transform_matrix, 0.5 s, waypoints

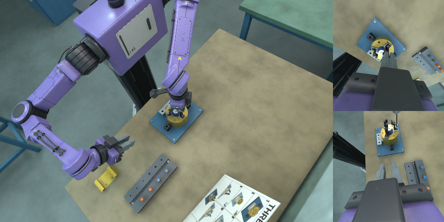R 384 -354 192, 0 71 -71, 100 0 0, 20. L 447 -117 173, 0 -1 -100, 52 -85 1, 3. Base. Camera 715 -342 898, -38 22 -90, 74 66 -15
right matrix: -0.002 1.000 0.002 0.384 0.705 0.000 0.709 -0.354 0.709 0.002 -0.705 0.192; gripper: 0.020
left matrix: 0.853 0.521 0.003 0.447 0.521 -0.853 -0.005 -0.117 0.000 0.006 -1.000 0.173; gripper: 0.003
base: 0.000 0.000 0.000

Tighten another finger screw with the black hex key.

right matrix: -0.001 1.000 0.003 0.383 0.711 -0.001 0.703 -0.353 0.703 0.003 -0.711 0.192
left matrix: 0.853 0.522 -0.001 0.446 0.522 -0.853 0.002 -0.115 0.000 -0.002 -1.000 0.170; gripper: 0.000
base: -0.001 0.000 0.001
